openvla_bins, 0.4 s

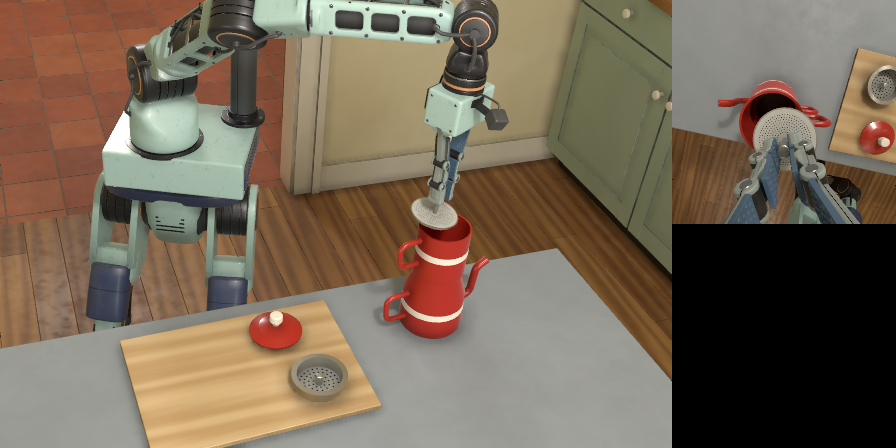R 169 -55 1476, -11 82 56, -64 37 -67, 12. Camera 1094, 7 -80 -59

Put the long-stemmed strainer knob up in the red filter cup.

142 142 134 128 128 128 1
